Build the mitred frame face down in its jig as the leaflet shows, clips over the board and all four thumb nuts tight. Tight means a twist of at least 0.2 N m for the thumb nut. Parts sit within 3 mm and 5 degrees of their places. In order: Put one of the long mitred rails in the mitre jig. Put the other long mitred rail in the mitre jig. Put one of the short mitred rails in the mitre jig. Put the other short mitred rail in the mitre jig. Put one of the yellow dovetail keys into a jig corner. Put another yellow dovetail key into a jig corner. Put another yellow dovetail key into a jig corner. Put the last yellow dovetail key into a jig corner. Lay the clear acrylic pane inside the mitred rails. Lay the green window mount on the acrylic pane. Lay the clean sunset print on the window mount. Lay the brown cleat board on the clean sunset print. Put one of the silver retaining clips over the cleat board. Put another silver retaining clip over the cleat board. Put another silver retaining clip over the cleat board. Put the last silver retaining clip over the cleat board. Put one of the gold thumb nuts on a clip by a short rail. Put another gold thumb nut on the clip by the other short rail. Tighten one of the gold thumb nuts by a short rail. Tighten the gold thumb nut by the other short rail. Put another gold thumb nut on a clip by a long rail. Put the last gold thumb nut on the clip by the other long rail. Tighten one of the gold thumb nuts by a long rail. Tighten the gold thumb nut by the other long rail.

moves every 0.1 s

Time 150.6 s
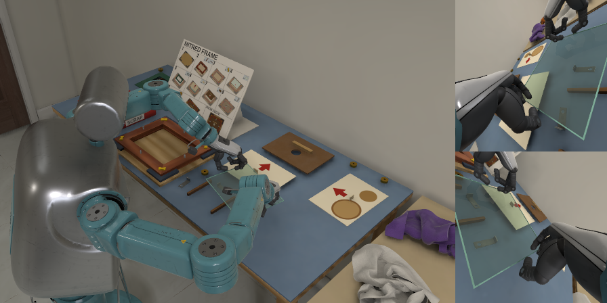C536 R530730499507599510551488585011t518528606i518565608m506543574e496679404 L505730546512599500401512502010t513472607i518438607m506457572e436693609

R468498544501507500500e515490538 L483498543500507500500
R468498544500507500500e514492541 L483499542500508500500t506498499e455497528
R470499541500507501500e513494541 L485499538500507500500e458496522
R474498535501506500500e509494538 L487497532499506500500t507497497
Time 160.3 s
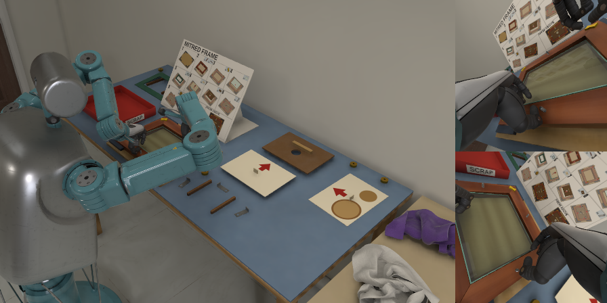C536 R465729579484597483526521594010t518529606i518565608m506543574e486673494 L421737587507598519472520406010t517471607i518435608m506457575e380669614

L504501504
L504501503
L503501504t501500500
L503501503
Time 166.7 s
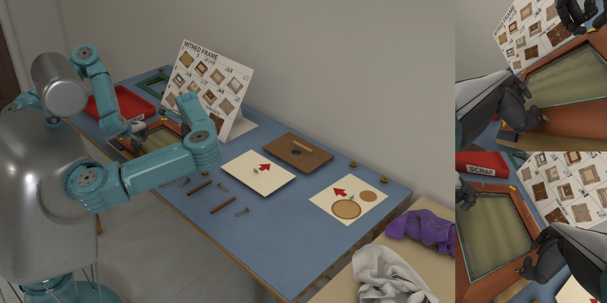C536 R465729579484597483526521594010t518529606i518565608m506543574e486673494 L423735589507598519471520406010t518471606i518435608m506457575e379663612

L500479500
L499485500
L500494500
hold
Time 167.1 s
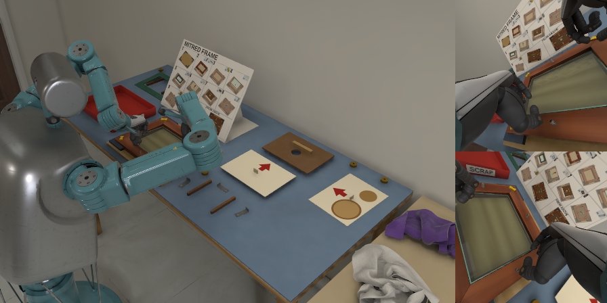C536 R465729579484597483526521594010t518529606i518565608m506543574e486673494 L423730589507598518471520406010t518471606i518435608m506457575e377659613

hold
hold
L496500497
L492500494
L493500494
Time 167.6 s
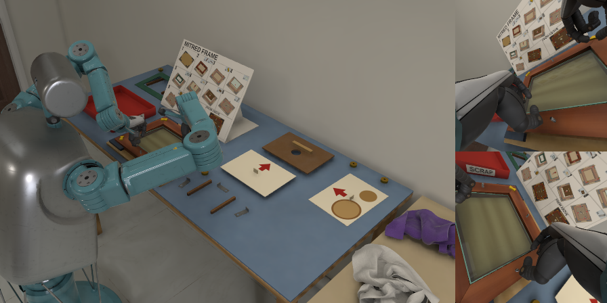C536 R465729579484597483526521594010t518529606i518565608m506543574e486673494 L421730588507598519472520406010t518471606i518435608m506457575e377659612

hold
hold
hold
L501511500
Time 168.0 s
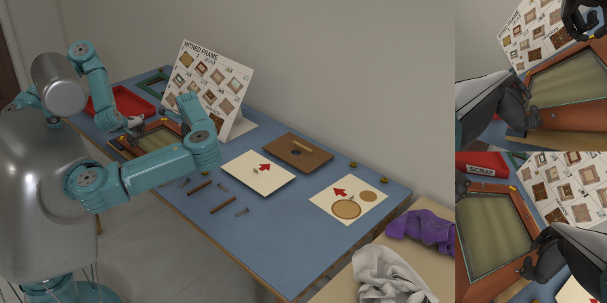C536 R465729579484597483526521594010t518529606i518565608m506543574e486673494 L421730587507598519471520406010t518471606i518435608m506457575e377659612

L501521500
L500522500
L500514500
L501506501
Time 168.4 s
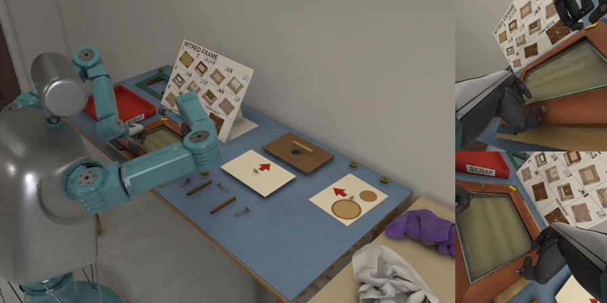C536 R465729579484597483526521594010t518529606i518565608m506543574e486673494 L421737587507598519471520406010t518471606i518435608m506457575e380664612

L503502502
L504501503
L504501504
L503501504
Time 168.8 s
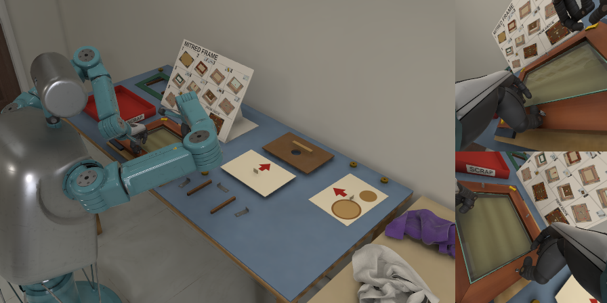C536 R465729579484597483526521594010t518529606i518565608m506543574e486673494 L422738588507598518471520406010t518471606i518435608m506457575e380665612

L503501503
L502500502
L501499501e500496498
L500496501
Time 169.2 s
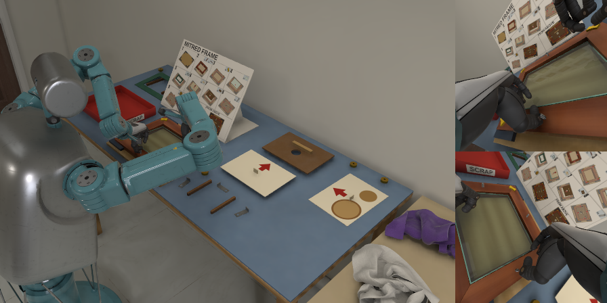C536 R465729579484597483526521594010t518529606i518565608m506543574e486673494 L423737589507598518471520406010t518471606i518435608m506457575e380664612

L500491500
L500483500
L500478500
L500484500
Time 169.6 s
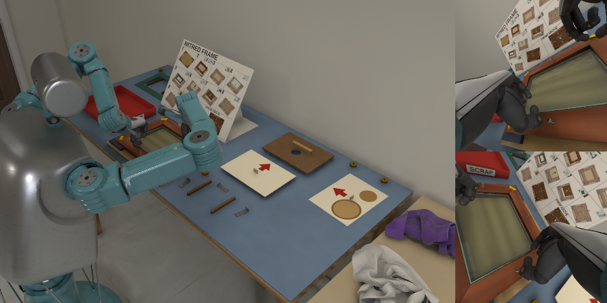C536 R465729579484597483526521594010t518529606i518565608m506543574e486673494 L423730589507598519471520406010t518471606i518435608m506457575e377660612

hold
hold
hold
hold
L489504509e490488501
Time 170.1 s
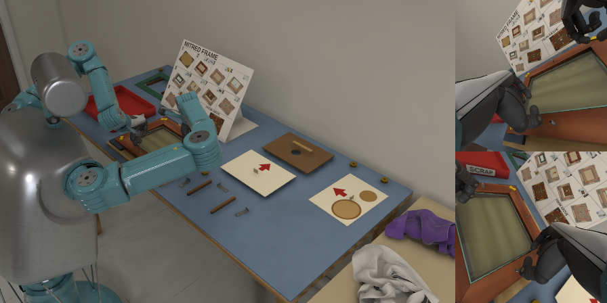C536 R465729579484597483526521594010t518529606i518565608m506543574e486673494 L423730589507598519471520406010t518471606i518435608m506457575e377659613

L478509518e481488507
L472510523e475495514
L474512523
L482514516
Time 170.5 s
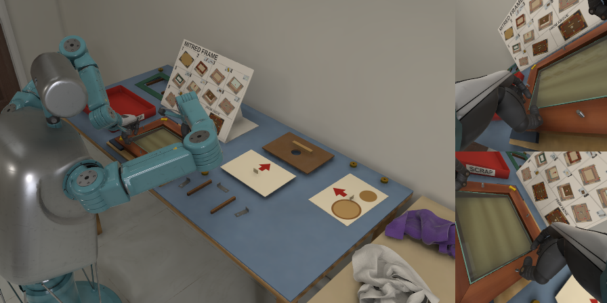C536 R465729579484597483526521594010t518529606i518565608m506543574e486673494 L412735599507598518471520406010t518471606i518435608m506457575e367657618

L491515508
L499510504
L502504503
L504502503
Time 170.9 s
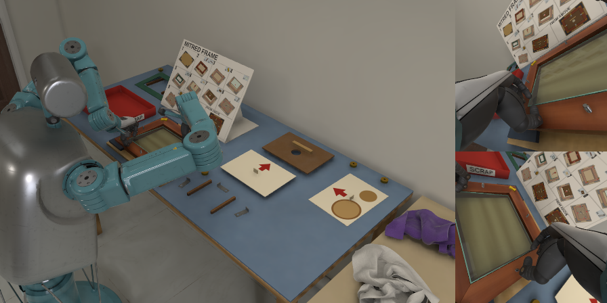C536 R465728579484597483526521594010t518529606i518565608m506543574e486673494 L411738600507598518471520406010t518471606i518435608m506457575e366660620

L505502503
L505502503
L505502502501499500500
hold
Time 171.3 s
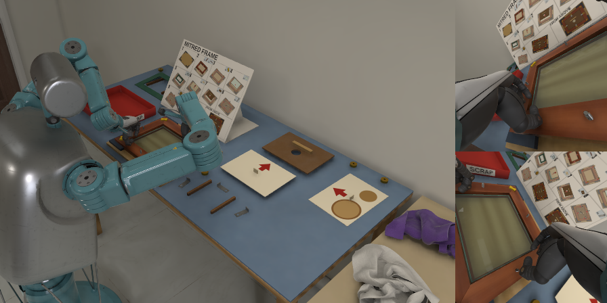C536 R465729579484597483526521594010t518529606i518565608m506543574e486673494 L413738601507598519472520406010t517471606i518435608m506457575e366660620

hold
L501502501
Lt501501501
hold
hold
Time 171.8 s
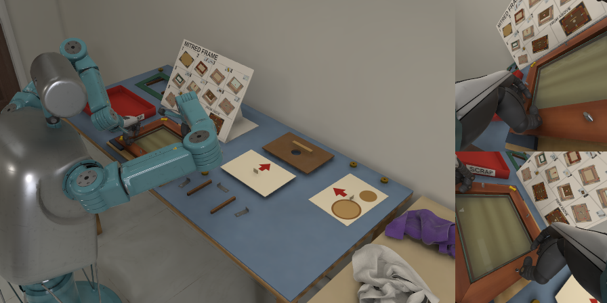C536 R465729579484597483526521594010t518529606i518565608m506543574e486673494 L413738601507598519472520406010t517471606i518435608m506457575e366660620

R517499489502506498500 L501500500
R535498478503511497500e508498467 L501498500t502501501
R548496469504514496500e508497458 L501493500
R552496466505516495500 L501486502t500503500i499497500
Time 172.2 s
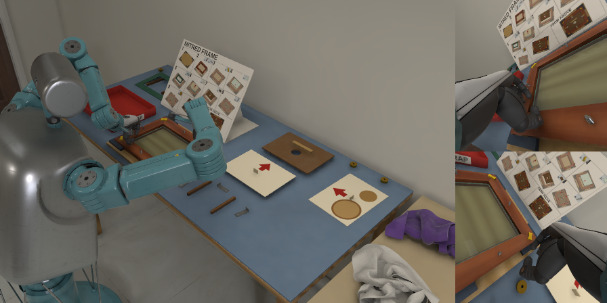C536 R480727570487599490542515590010t518529606i518565608m506543574e488672483 L413736601507598519472520406011t518472607i518435608m506457575e366659620

R554496465505517494500 L499476513500501500500t499508500i499492500e476485504
R555497464504517494500 L498470527499503500500t497510500i498488500e458484509
R555496465503517493500 L496478546498504501500t497509500e443494517
R552496466503516493500 L494491560498505501500t498505500e438508520
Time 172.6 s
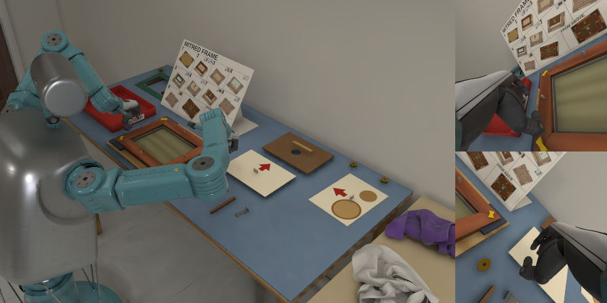C536 R503726555494600499563505577010t518529606i518565608m506543574e489674465 L412726615507598517468518407027t515482607i516423608m506457575e350654623

R545498471502514494500 L493499567498506500500t500502500e438523520
R535498477501511495500 L494500568499506500500e443529517
R520499487500506497500 L493500569499506500500
L493500569499506501500
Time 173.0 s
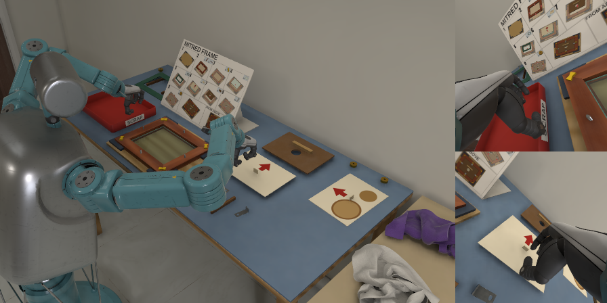C536 R516725547499600501573500569010t518529606i518565608m506543574e488675457 L409726643507599514460515410029t516484607i516423608m506457575e327665630

L493500569498506501500e472524504
L494500568498506500500e481520503
L494500568499506500500e491513502
R500499500 L494499568499506500500e501506502
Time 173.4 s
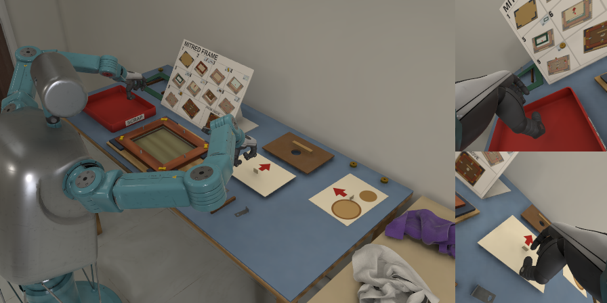C536 R516725547500600501573500569010t518529606i518565608m506543574e488675457 L406726672507599510452512413029t516484607i516423608m506457575e319672631

L494500568498506500500e511505503
L495500566499506500500
L496499555500505500500
L498500540500504500500
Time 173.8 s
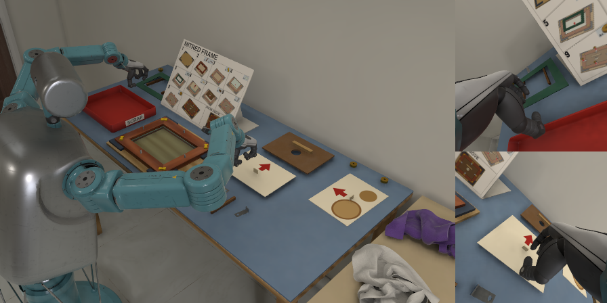C536 R516725547500600501573500569010t518529606i518565608m506543574e488675457 L403726697506600507445510417029t516484607i516423608m506457575e325674632

L501500522
L501500508
hold
hold
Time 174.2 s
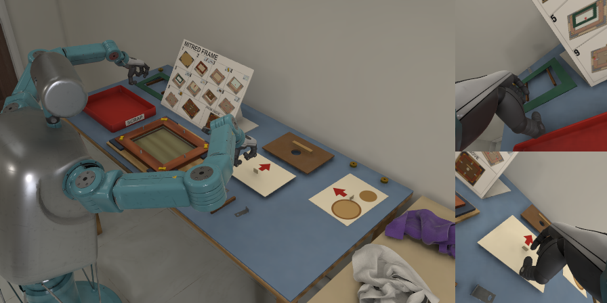C536 R516725547500600501573500569010t518529606i518565608m506543574e488675457 L403726700507599507444510418029t516484607i516423608m506457575e329676633

hold
B505500500
B516500499
B528500499
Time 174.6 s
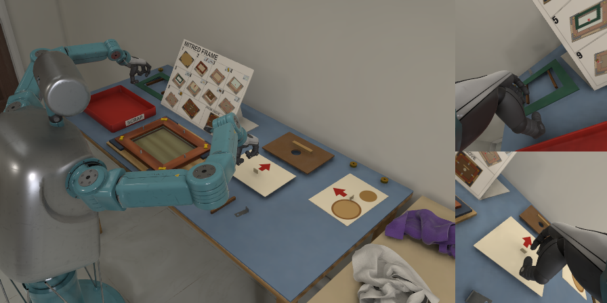C536 R519725550500600501573500569010t518529606i518565608m506543574e490675459 L407725703507599508444510418029t516484607i516423608m506457575e331676635

B533501499
B526501500
hold
hold
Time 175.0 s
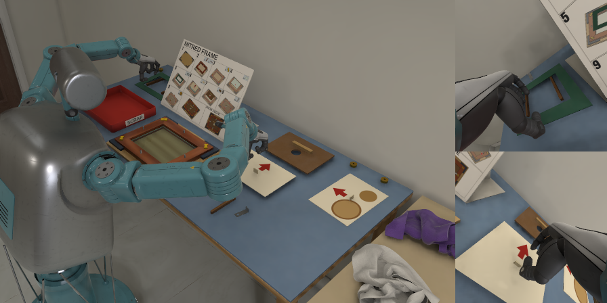C536 R525725557499600500573500569010t518529606i518565608m506543574e498676467 L413726710507600507444510418029t516484607i516423608m506457575e338676642

hold
hold
hold
hold
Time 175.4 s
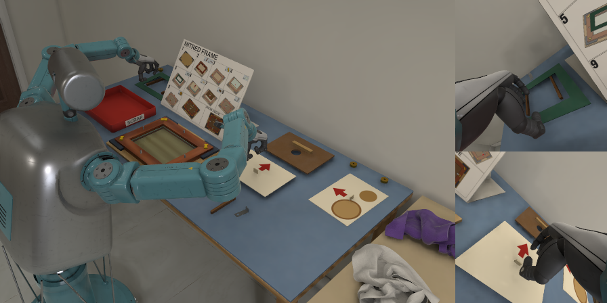C536 R525725556500600500573500569010t518529606i518565608m506543574e497676466 L413726709507599507444510418029t516484607i516423608m506457575e338676642

L501514500
L502527501499500500500
L502523501
L500508501
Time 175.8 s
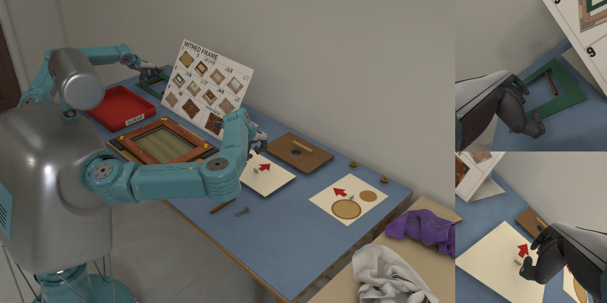C536 R525725556500600500573500569010t518529606i518565608m506543574e498676466 L414734709507600506444509418029t516484607i516423608m506457575e339679642

hold
hold
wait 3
L499500500
hold
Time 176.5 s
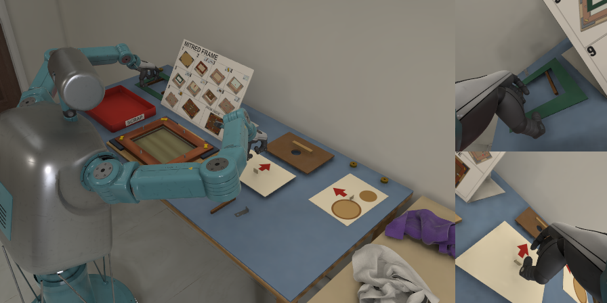C536 R525725556500600501573500569010t518529606i518565608m506543574e498675466 L413734709507600507444509418029t516484607i516423608m506457575e339679642

hold
hold
L500514500500501500500
L500528499t501496500i501503500
L499532500t501490500i501509500
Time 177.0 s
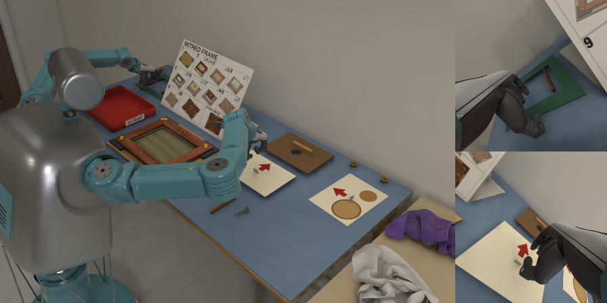C536 R525725556500600501573500569010t518529606i518565608m506543574e498675466 L413739709507600507443509418028t516483607i516423608m506457575e339681643

L500525500t502487499i502512500
L500514500i501511500
Li501505500
Lt499506499i500502498m500500499
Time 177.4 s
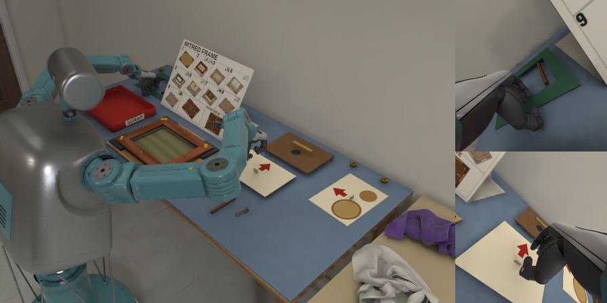C536 R525725556500600501573500569010t518529606i518565608m506543574e498675466 L413745709507600507443510418015t517474607i517432609m506457575e340684643

Lt499504499i500504497m500500497
Lt499503499i500505497
Lt500499500i501504499m500500497
Lt501497500m500500497
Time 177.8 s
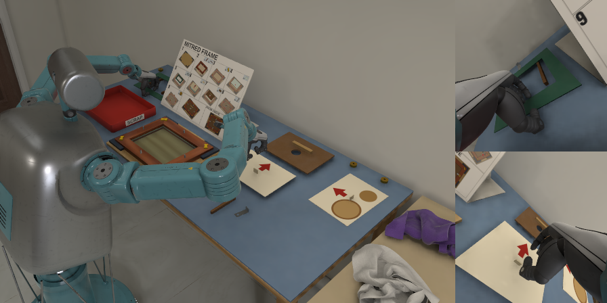C536 R525725556500600501573500569010t518529606i518565608m506543574e498675466 L413746709507600507443509418016t516477606i518435607m506457572e340684643

Li501504500m500500497
Lm500500497
Li500505499m500500497
L500502500m500500497
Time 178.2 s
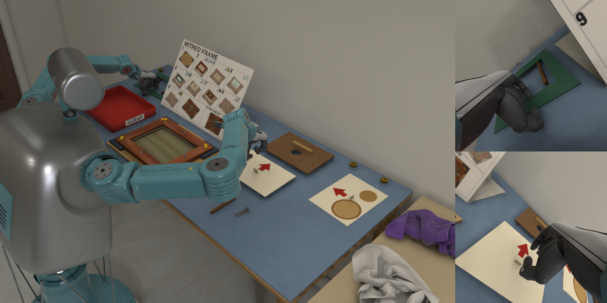C536 R525725556500600501573500569010t518529606i518565608m506543574e498675466 L413745709507600507443510418015t517476606i518434608m506457567e339684643

L500500500
L500498500m500500497
L500495500e501494500
L500491500
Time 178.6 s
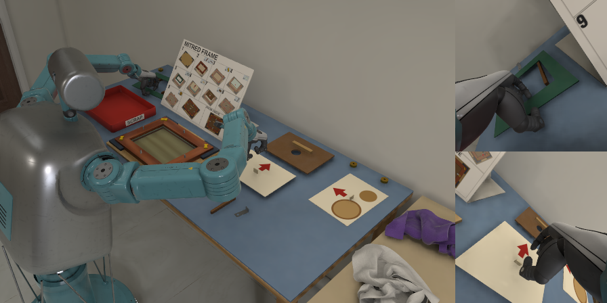C536 R525725556500600500573500569010t518529606i518565608m506543574e498676466 L413744709507600507443509418015t518475607i517435608m506457564e339683643

L500480500t499498499m500499499
L500465500t499496499i501506498
L496457496
L489458489
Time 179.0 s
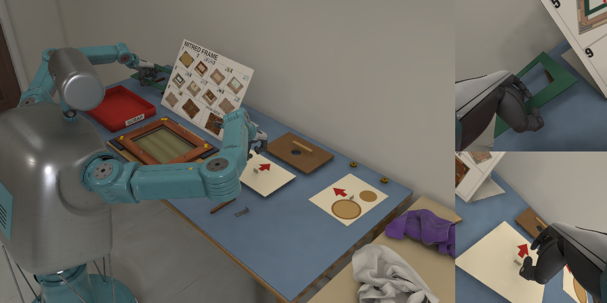C536 R525725556500600501573500569010t518529606i518565608m506543574e498676466 L412730708507600507443509418015t518475607i517434609m506456563e337679642

L478470480500501500500e466488494
L467485471500502500500e452497491
L460497464500502500500e444506488
L459501461500502500500e445514485
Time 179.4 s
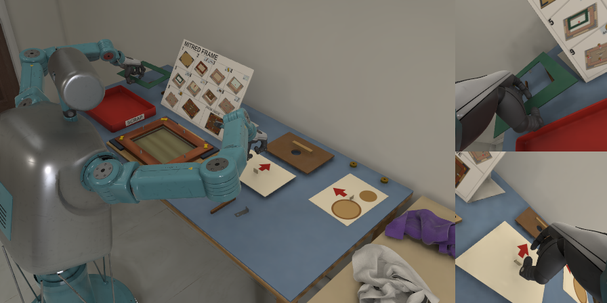C536 R525725556499600501573500569010t518529606i518565608m506543574e498676466 L398724695508599507441510420015t518475607i517434609m506456563e319677639

L464501457500502500500e450518482
L471501453500503501500
L484501449501503501500
L500500447501503500500
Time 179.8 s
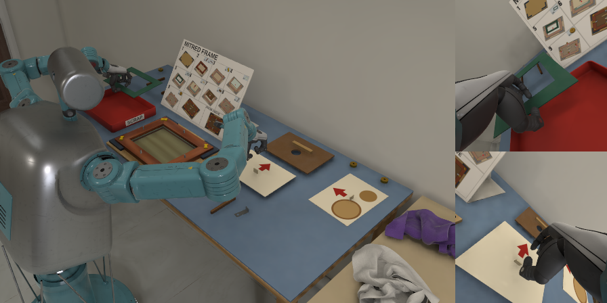C536 R525725556500600501573500569010t518529606i518565608m506543574e497675466 L389724676508599509439512422015t518475607i517434609m506456563e301684631

L515501448
L526501451499502500500
L533501454499503501500e525483514
Re500499499 L536500456500503500500e533477515
